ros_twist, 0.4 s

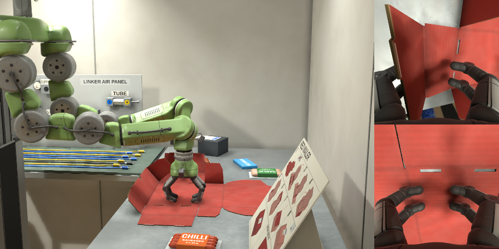R 583 -72 0, 0 0 -100, -100 2 0, 47, tips 19 -31 131, 18 32 130, -18 32 130, -18 -31 130. L 558 197 35, 5 -26 -96, -3 -96 26, 51, tips 18 31 130, 18 -36 131, -18 -36 131, -18 31 131. Base. Camera 701 -1569 531, -7 98 -17, 100 7 -1

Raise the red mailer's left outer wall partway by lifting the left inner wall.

right_twist: {linear: {x: 0.001, y: -0.001, z: -0.001}, angular: {x: 0.00, y: 0.00, z: 0.00}}
right_gripper: {position: 0.045}
right_thumb: {thumb_x: 0.000, thumb_y: 0.000, thumb_z: 0.000}
right_index: {index_x: 0.000, index_y: 0.000, index_z: 0.000}
right_middle: {middle_x: 0.000, middle_y: 0.000, middle_z: 0.000}
right_ring: {ring_x: 0.000, ring_y: 0.000, ring_z: 0.000}
left_twist: {linear: {x: -0.022, y: -0.083, z: 0.103}, angular: {x: -0.01, y: -0.09, z: 0.02}}
left_gripper: {position: 0.044}
left_thumb: {thumb_x: 0.000, thumb_y: 0.000, thumb_z: 0.000}
left_index: {index_x: 0.000, index_y: 0.008, index_z: -0.002}
left_middle: {middle_x: 0.000, middle_y: 0.006, middle_z: 0.000}
left_ring: {ring_x: 0.000, ring_y: 0.000, ring_z: 0.000}
cmd_vel: {linear: {x: 0.000, y: 0.000}, angular: {z: 0.000}}
